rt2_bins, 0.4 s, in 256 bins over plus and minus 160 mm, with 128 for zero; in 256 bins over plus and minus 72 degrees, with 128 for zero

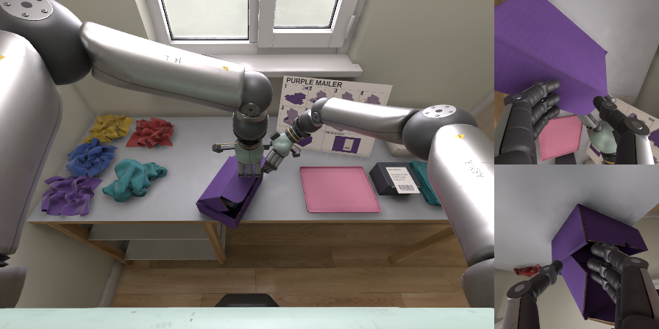R 624 -45 866, -17 71 -68, -98 -15 9, 37, tips 0 -31 145, 23 31 147, 0 24 145, -23 29 147. L 542 -6 966, 30 1 -95, 95 2 30, 50, tips 0 35 145, 23 -34 148, 0 -33 147, -23 -33 147. Base. Head 0 52. Camera 131 -2 1480, 61 0 -79, 0 -100 0

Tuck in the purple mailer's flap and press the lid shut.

0 115 99 132 136 124 128 170 128 128 128 128 128 128 128 130 128 128 128 128 128 128 128 128 128 128 154 128 128 128 128 128 128 128 128 128 128 128 128 128 128 128 128 128
